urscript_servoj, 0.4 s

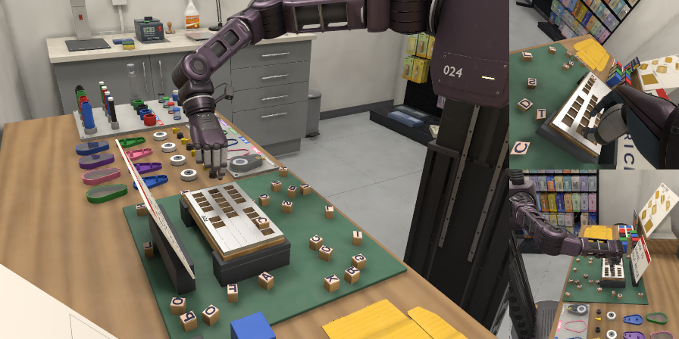R joints 78 68 -98 83 126 -55 -76, 470 -297 118, 1 1 -100, 27 96 1, 12, tips 13 22 104, 13 56 105, 6 37 62, -9 34 55, -18 32 50. Torso joints 746. Base. Camera 867 297 491, -57 -68 -46, -77 64 0
servoj([1.3635, 1.1788, -1.7071, 1.4557, 2.2020, -0.9628, -1.3238])
rq_move(216)
set_thumb([0.013, 0.022, 0.104])
set_index([0.013, 0.056, 0.105])
set_middle([0.006, 0.037, 0.062])
set_ring([-0.009, 0.034, 0.055])
set_little([-0.018, 0.032, 0.050])
set_torso([0.746])
set_base([0.000, 0.000, 0.0000])

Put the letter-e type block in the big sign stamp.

servoj([1.2258, 1.1562, -1.6544, 1.1808, 2.3120, -1.0498, -1.5841])
rq_move(217)
set_middle([0.005, 0.036, 0.062])
set_base([0.000, 0.000, 0.0001])
